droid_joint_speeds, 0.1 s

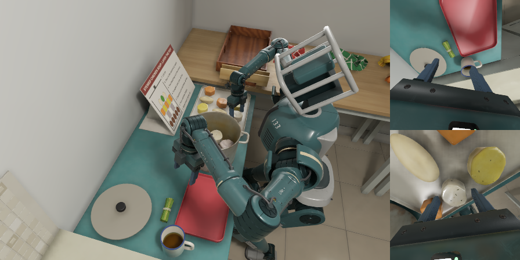R joints 117 77 -127 137 -83 79 86, 274 -268 41, -15 9 -99, -49 -87 -1, 75. L joints 142 58 -121 114 109 -97 103, 396 300 236, 10 15 -98, -81 58 1, 74. Torso joints 262. Base. Camera 252 782 985, 16 -67 -73, -97 -26 3

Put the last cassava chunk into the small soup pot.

[-0.78, 0.01, 0.54, -0.08, -0.22, -0.03, 0.00, 0.36, -0.08, 0.05, -0.06, 0.11, -0.10, 0.11, 0.05, 0.33, 0.059, 0.000, 0.000, 0.00]
